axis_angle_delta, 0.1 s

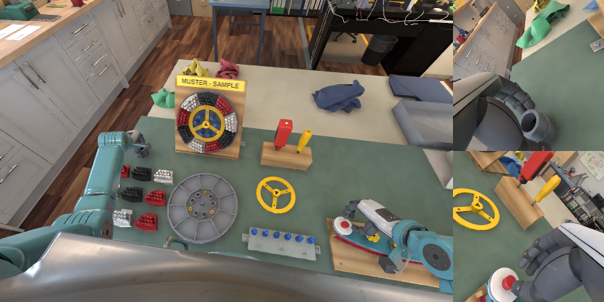R 290 -332 121, 3 1 -100, 97 24 3, 18, tips 15 30 124, 24 64 126, 6 63 125. L 507 433 34, 3 1 -100, -91 -41 -3, 52, tips 15 -13 124, 23 -80 125, 7 -80 125. Base. Camera 96 10 682, 57 8 -82, 14 -99 0

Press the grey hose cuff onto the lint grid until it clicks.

right position: 0.0 0.0 0.0; gripper: 1.9; thumb: 0.0 -0.1 0.0; index: 0.0 0.1 -0.1; middle: 0.0 0.0 0.0
left position: 0.0 0.0 0.0; gripper: 4.3; thumb: 0.0 -0.6 0.0; index: 0.0 0.5 0.0; middle: 0.0 0.6 0.0
base: 0.0 0.0 0.0
